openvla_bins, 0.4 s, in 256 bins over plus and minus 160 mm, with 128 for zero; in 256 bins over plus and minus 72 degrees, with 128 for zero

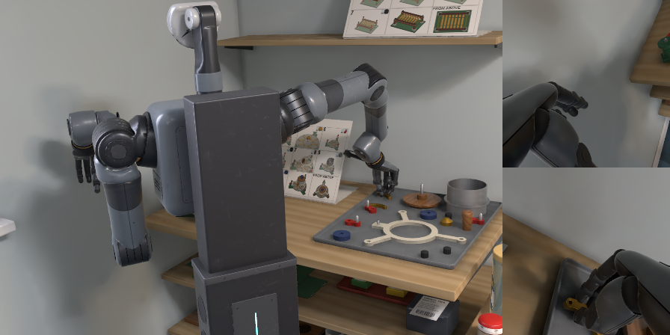R 468 84 2084, 10 95 30, 78 -26 57, 6, tips 16 34 124, 24 56 125, 6 57 124, -13 40 59. L -452 45 1714, 7 96 28, 34 24 -91, 96, tips 17 13 122, 29 -106 123, 6 -107 125, -18 -107 121. Base. Camera 1530, -7 -96 -29

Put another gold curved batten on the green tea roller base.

127 119 126 128 128 128 0 128 128 128 128 127 128 128 128 128 128 129 127 128 128 128 128 128 128 255 128 128 128 128 128 128 128 128 128 128 128 128 128 128 128
